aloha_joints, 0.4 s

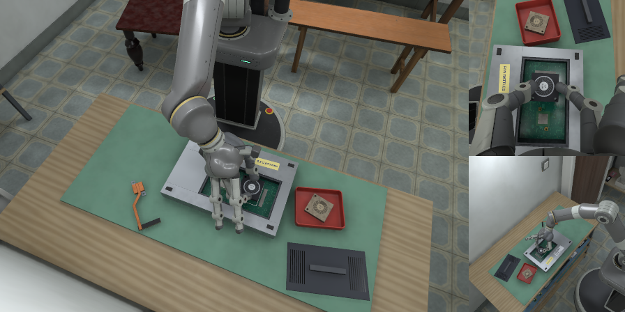R joints -16 29 -10 104 33 60 -37, 602 222 85, 4 53 -85, 100 -8 0, 35, tips 0 -31 176, 30 126 156, 0 27 178, -30 127 155. Torso joints 674. Camera 932 271 793, -49 -14 -86, -29 96 1
[-0.287, 0.509, -0.180, 1.819, 0.575, 1.043, -0.646, 0.23, 0.000, -0.031, 0.176, 0.030, 0.126, 0.156, 0.000, 0.027, 0.178, -0.030, 0.127, 0.155, 0.674]

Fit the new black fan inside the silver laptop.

[-0.282, 0.517, -0.175, 1.824, 0.589, 1.030, -0.655, 0.13, 0.000, -0.015, 0.171, 0.030, 0.125, 0.156, 0.000, 0.003, 0.169, -0.030, 0.127, 0.155, 0.674]
